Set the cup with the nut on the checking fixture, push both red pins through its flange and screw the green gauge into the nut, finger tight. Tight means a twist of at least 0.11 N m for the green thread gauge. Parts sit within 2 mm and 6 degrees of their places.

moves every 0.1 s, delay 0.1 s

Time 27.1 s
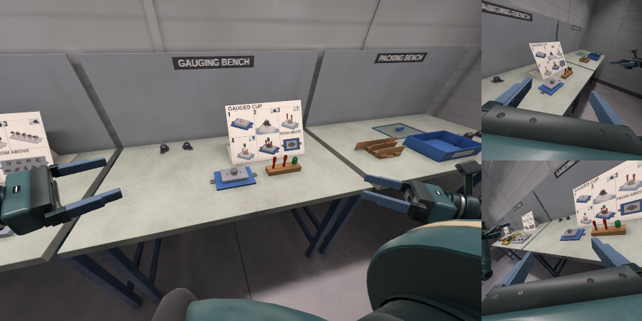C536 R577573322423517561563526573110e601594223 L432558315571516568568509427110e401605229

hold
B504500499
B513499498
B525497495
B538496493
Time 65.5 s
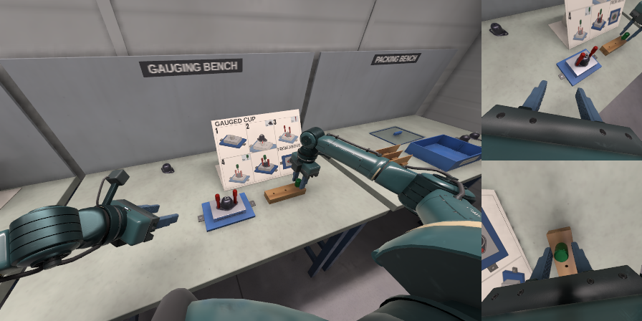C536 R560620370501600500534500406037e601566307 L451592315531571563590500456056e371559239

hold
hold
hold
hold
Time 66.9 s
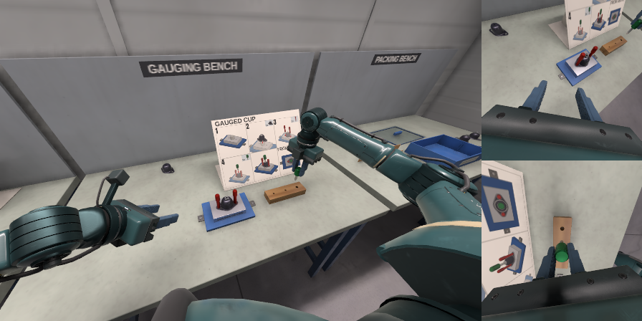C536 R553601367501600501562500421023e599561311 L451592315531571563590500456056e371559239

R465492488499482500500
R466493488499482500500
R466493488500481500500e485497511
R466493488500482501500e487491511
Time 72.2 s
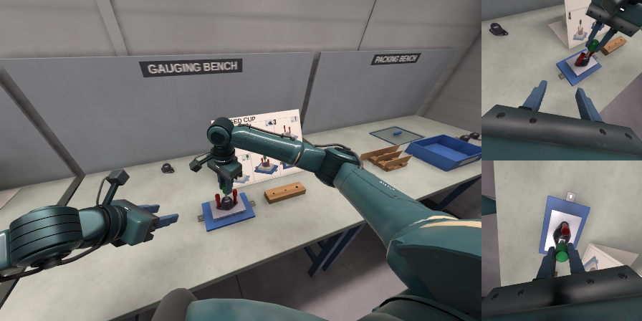C536 R488602346501600500443501582023e558562327 L451592315531571563590500456056e371559239

R500502501501533500500
R500502501501513500500
hold
hold
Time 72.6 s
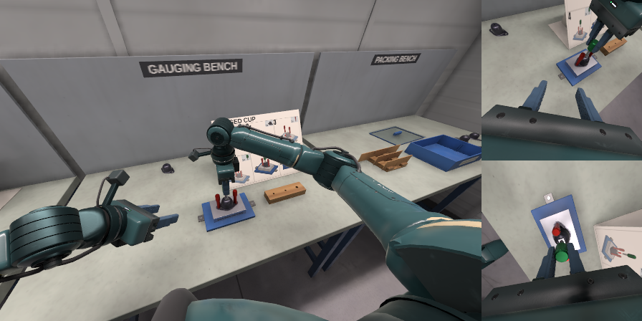C536 R488602346501600500479500598023e558564326 L451592315531571563590500456056e371559239

R500502500501500500511
hold
hold
hold
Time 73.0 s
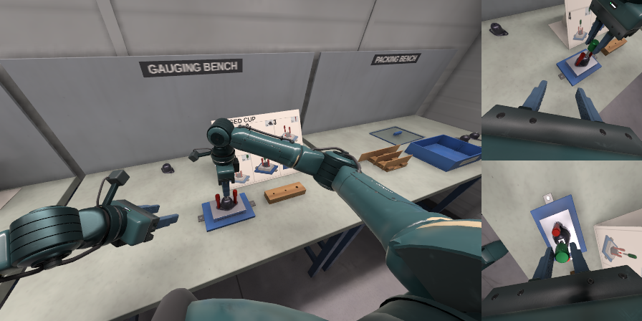C536 R488603346501600500479500598034e558564326 L451593315531571563590500456056e371559239

R500500500500497500500
R500500500500478500500
R500500500500456500500
R500500500500446500500e502490503
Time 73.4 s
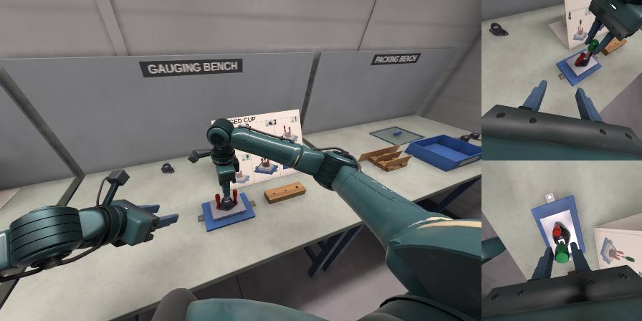C536 R488603346501600501459500591034e558563326 L451593315531571563590500456056e371559239

R500499500500444499500
R500499500500444499500
R499500500500443500500
R500500500500444500500
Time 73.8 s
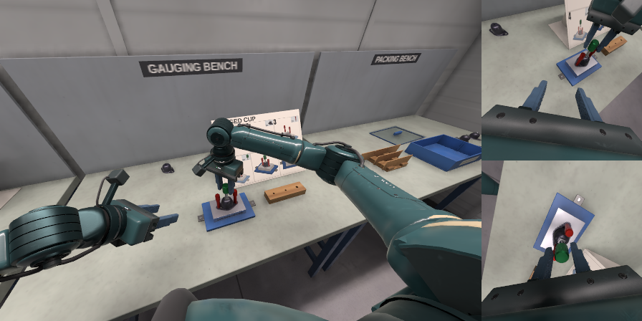C536 R487602346501600501405501531034e559559327 L451592315531571563590500456056e371559239

R501500500500444500500
R500500500500444500500e502490502
R500500500501444499500
R500499500501444499500
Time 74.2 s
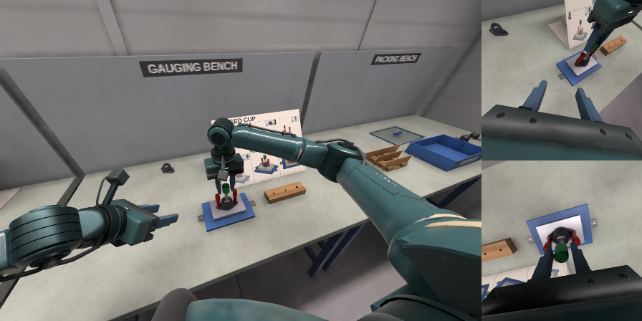C536 R487602346500600501412501452034e560556328 L451592315531571563590500456056e371559239

R500499500500444500500
R500500500500443500500
R500500500500444499500
R500500500500444499500
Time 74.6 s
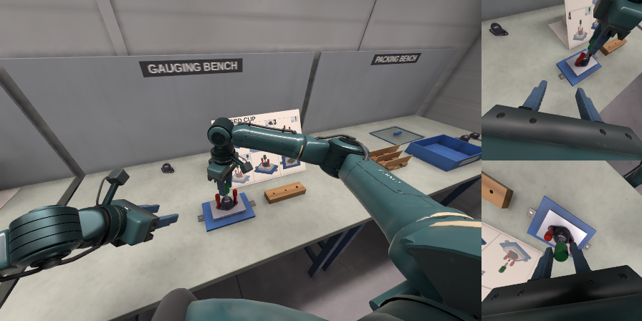C536 R488602346500600501477501403034e560555328 L451592315531571563590500456056e371559239

R500500500500444499500e501493501
R501500500500443500500
R500499500500444500500
R500500499500444500500
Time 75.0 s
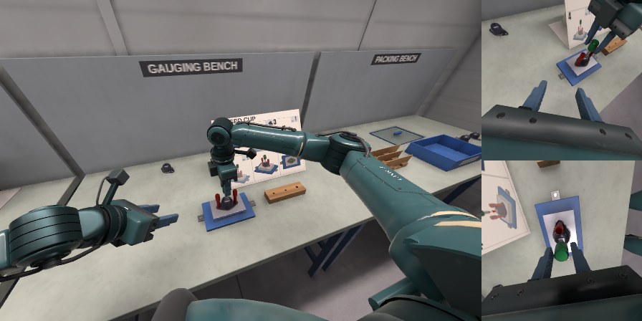C536 R488602346501600500555500417034e560553329 L451592315531571563590500456056e371559239

R500500500501444500500
R500500500501444500500e500493501
R500499500500444500500
R500499500500444500500
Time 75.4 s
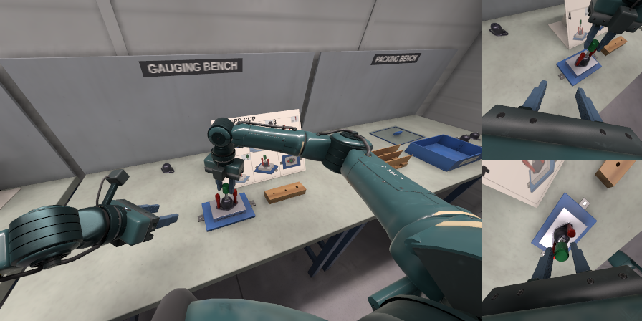C536 R488602346500600501599500484034e561551329 L451592315531571563590500456056e371559239

R500500500500444499500
R500500500501444499500
R500500499500447500500
R500500500500466500500
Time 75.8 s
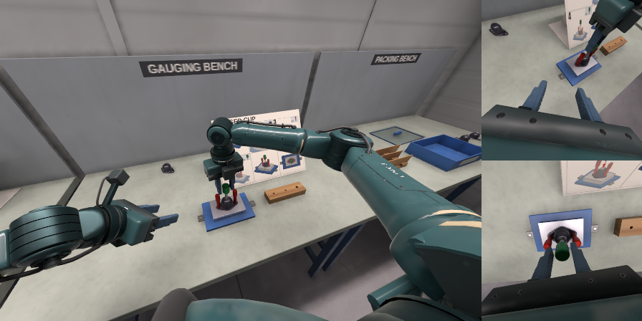C536 R488602346501600501579499561034e561550329 L451592315531571563590500456056e371559239

R500500500
hold
R500500500500500500483
hold
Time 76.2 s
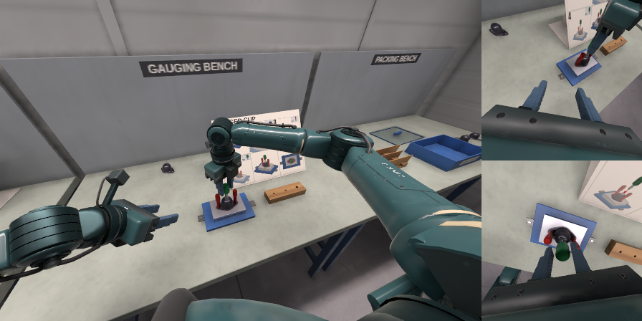C536 R488602346501600501565499576034e560550329 L451592315531571563590500456056e371559239

hold
hold
hold
hold
R500500500500504500500
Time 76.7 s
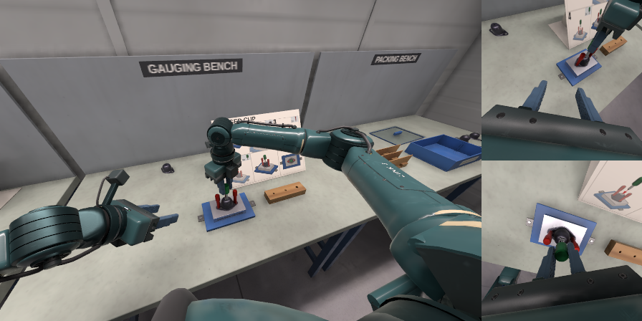C536 R488602346501600501565499576023e560550329 L451592315531571563590500456056e371559239

R500500500500523500500e501498500
R500500500500544501493
R500500500500554501504
R500500500500556500500
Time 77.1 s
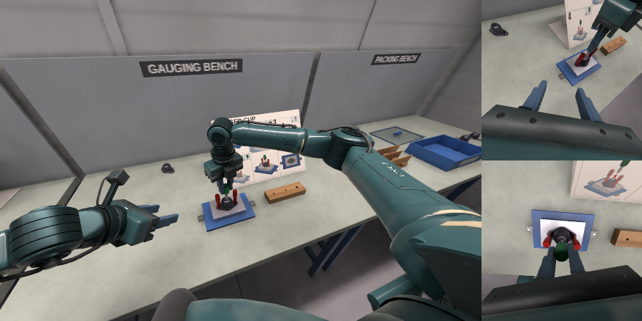C536 R488602346500600500591499542023e561551329 L451592315531571563590500456056e371559239

R499500500500556500500e499501500
R499500500500557501500
R500500500500557501500
R500500500500557501500
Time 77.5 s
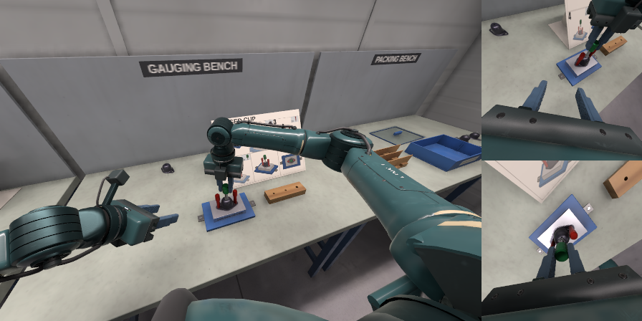C536 R488602346501600501593500462023e561552329 L451592315531571563590500456056e371559239

R500500500500557501500
R499500500500556501500e499501500
R499500500500557501500
R499500500500557501500
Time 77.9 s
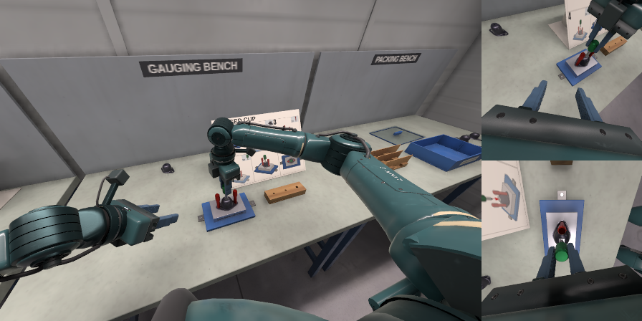C536 R488602346501600501534501406023e560553328 L451592315531571563590500456056e371559239

R500500500500557501500
R500500500500557501500
R500500500500556501500
R500500500500557501500e501504499
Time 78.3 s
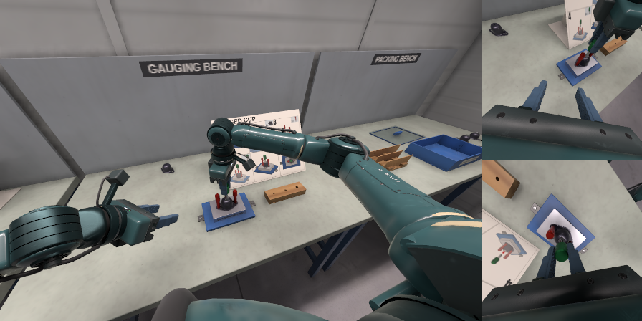C536 R488602346501600501454501411023e560556328 L451592315531571563590500456056e371559239

R500500500500557501500
R499500500500556501500
R499500500500557501500e499505499
R500500500500557501500
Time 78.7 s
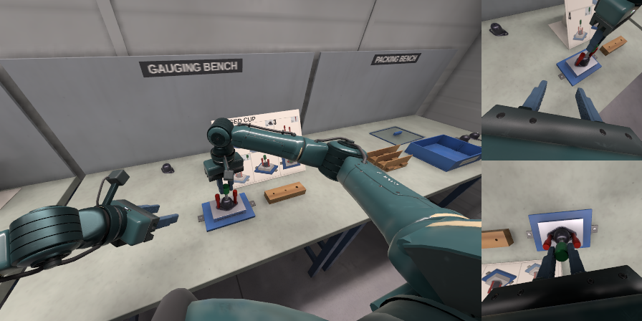C536 R488602346501600501403501474023e559558328 L451592315531571563590500456056e371559239

R500500500500557501500
R500500500500557501500
R499500500500557501500e499505499
R499500500500557501500
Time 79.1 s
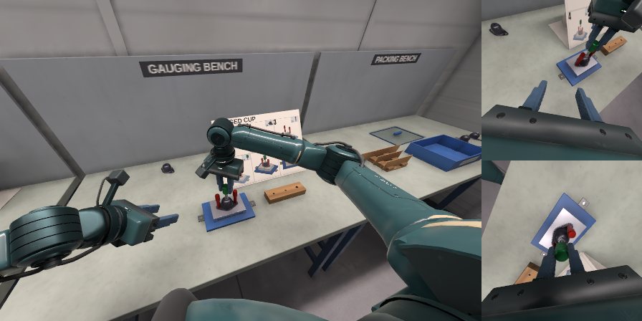C536 R488602346501600501411501545023e559561327 L451592315531571563590500456056e371559239

R500500500500556501500
R500500500500552501500
R500500500500534501500
hold
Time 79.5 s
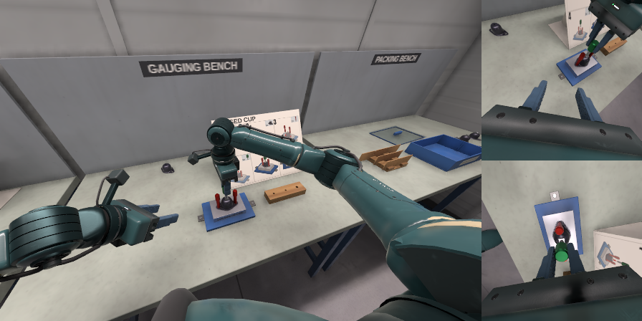C536 R488602346501600501478500597023e558564326 L451592315531571563590500456056e371559239

R499500500500502500500
hold
hold
R500500500500500501511
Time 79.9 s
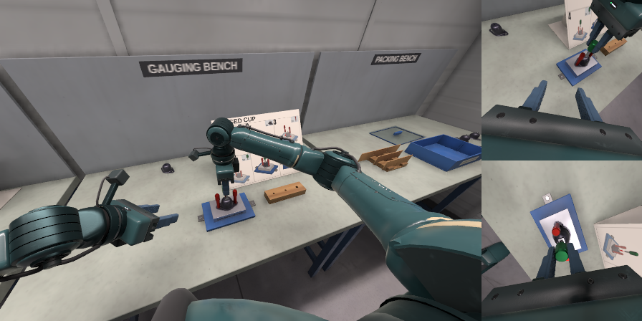C536 R488602346501600500483500598023e558564326 L451592315531571563590500456056e371559239

hold
hold
hold
R500500500500496500500
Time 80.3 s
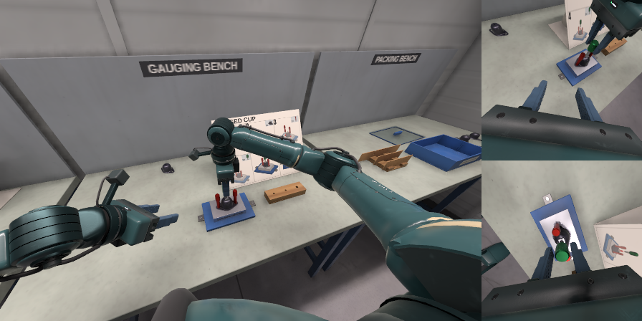C536 R488602346500600500483500598034e558564326 L451592315531571563590500456056e371559239

R500500500500477499500e501493502
R500500500501456499500
R500500501501446500500
R500500500500444500500
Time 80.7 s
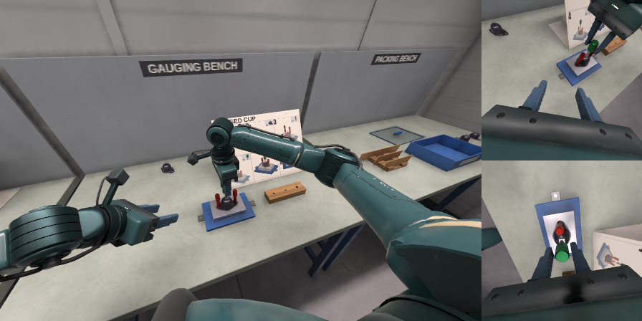C536 R488602346501600501444500583034e559561327 L451592315531571563590500456056e371559239

R500500500500443499500
R500500500500443499500e502490502
R500500500500443500500
R500500500500443500500
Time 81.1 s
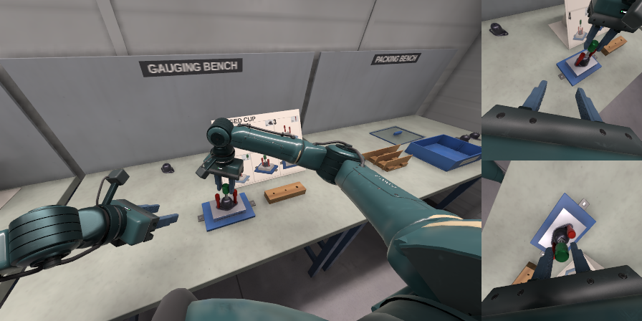C536 R488602346501600501401501514034e560558328 L452592315531571563590500456056e371559239

R500500500500443499500
R500500500500443499500
R500500500500444500500
R500500500500444500500e502493501
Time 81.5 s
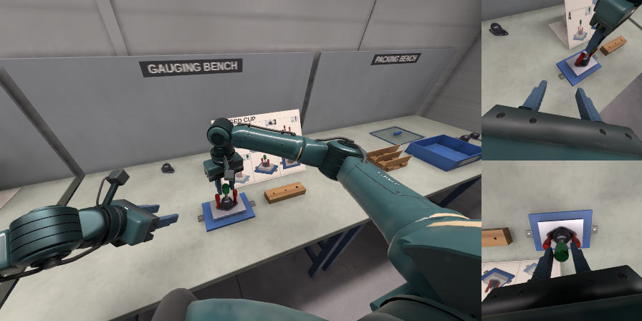C536 R488602346501600500423501436034e560557328 L451592315531571563590500456056e371559239

R500500500501444499500
R500500500501444499500
R500500500500443500500
R500500500500443500500
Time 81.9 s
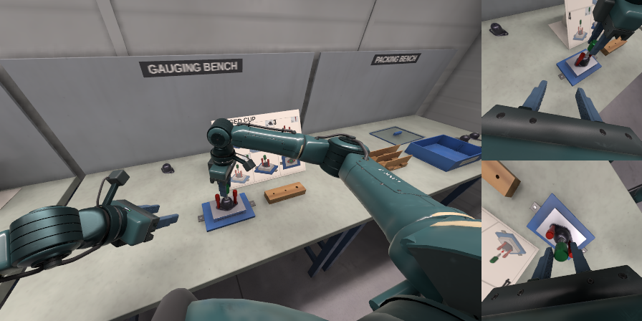C536 R488603346501600501495501400034e560555328 L451593315531571563590500456056e371559239

R500500500500443500500e501493501
R500500500500443499500
R500500500501444499500
R500500500500444500500
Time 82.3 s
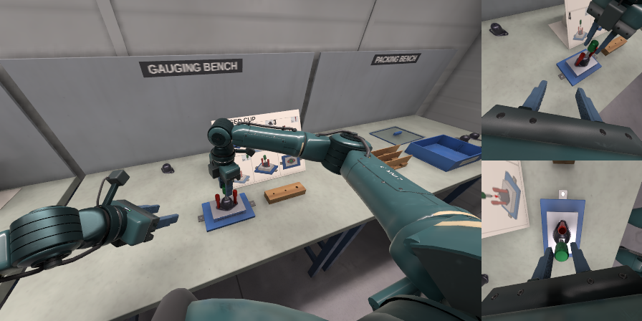C536 R488603346501600500571500429034e560553329 L451593315531571563590500456056e371559239

R500499500500443500500
R500500500500443500500
R500500500501443500500e500494501
R500500500501443500500
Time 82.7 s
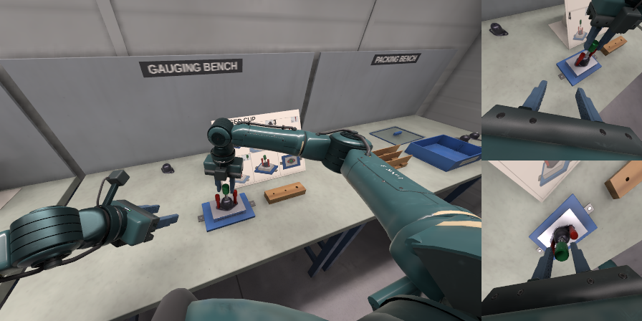C536 R488603346500600500600500505034e561551329 L451593315531571563590500456056e371559239

R500500500500444499500
R500500500500448499500
R500500500500466500500
hold
